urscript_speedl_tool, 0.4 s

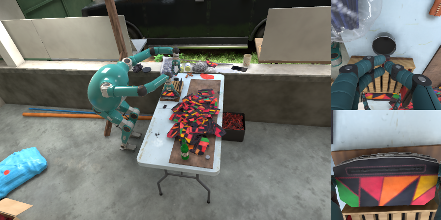R -97 1281 1662, 0 100 0, -97 0 23, 126, tips 0 -88 138, 12 88 138, -12 89 138. L -23 1219 1957, -7 94 -33, 97 -1 -23, 0, tips 0 6 144, 12 -9 146, -12 -9 146. Base. Camera 1312, -7 66 75, 99 11 0

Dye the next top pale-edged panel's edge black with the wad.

speedl(in_tool([-0.001, -0.002, -0.013, 0.00, 0.00, 0.00]), a=5) # right
rq_move(0) # right
set_thumb([0.000, 0.000, 0.000]) # right
set_index([0.000, 0.000, 0.000]) # right
set_middle([0.000, 0.000, 0.000]) # right
speedl(in_tool([0.000, 0.000, 0.000, 0.00, 0.00, 0.00]), a=5) # left
rq_move(254) # left
set_thumb([0.000, 0.000, 0.000]) # left
set_index([0.000, 0.000, 0.000]) # left
set_middle([0.000, 0.000, 0.000]) # left
set_base([0.000, 0.000, 0.000])
